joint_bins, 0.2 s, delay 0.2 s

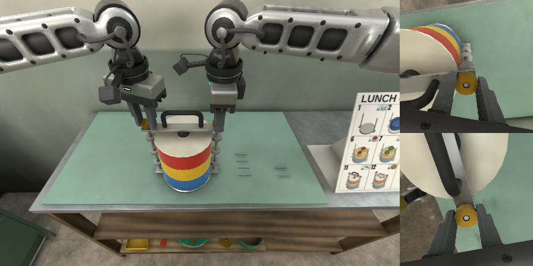R joints 98 22 -92 95 -83 91 165, 435 -46 230, 0 -1 -100, 100 -4 0, 27. L joints 95 37 -88 102 -85 94 -134, 435 130 231, 0 0 -100, 35 94 0, 27. Torso joints 464. Base. Head 0 46. Camera 120 0 518, 69 0 -72, 0 -100 0

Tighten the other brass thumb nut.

128 128 128 128 128 128 128 89 128 128 128 128 128 128 128 89 128 128 128 128 128 128
